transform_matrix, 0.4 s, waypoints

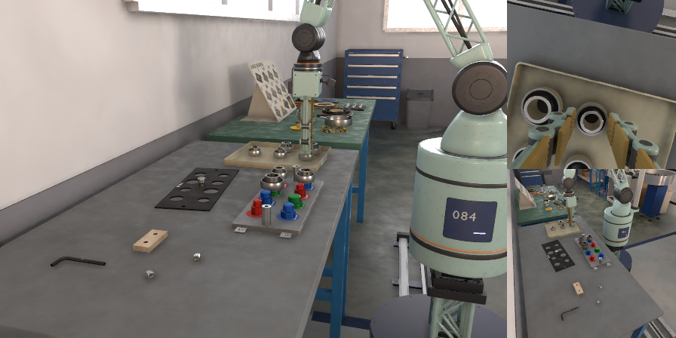R -34 -489 855, 0 0 -100, 100 9 0, 49. Base. Camera 1432 -188 1218, -91 -30 -29, -31 95 -1
matrix: -0.090 0.996 -0.001 -0.034 0.996 0.090 0.003 -0.489 0.003 -0.001 -1.000 0.855; gripper: 0.049
base: 0.000 0.000 0.000

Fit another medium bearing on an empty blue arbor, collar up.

matrix: -0.089 0.996 -0.005 -0.034 0.996 0.089 0.003 -0.489 0.003 -0.005 -1.000 0.856; gripper: 0.009
